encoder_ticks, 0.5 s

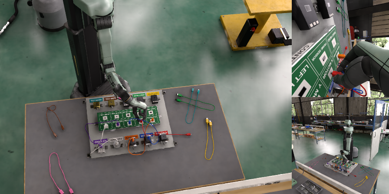R joints 29 7 117 33 -78 -89, 614 -176 870, 55 -40 -73, 61 79 3, 3, tips 20 41 149, 21 72 151, 9 54 75, -14 51 67. Torso joints 572. Base. Camera 1108 -893 2754, -27 40 -87, 74 67 8
2380,2129,3380,2425,1158,1038,3,20,41,149,21,72,151,9,54,75,-14,51,67,572,0,0,2048

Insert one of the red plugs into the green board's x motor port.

2394,2149,3379,2455,1131,1066,10,20,36,149,20,76,151,8,53,84,-14,50,74,573,0,0,2048
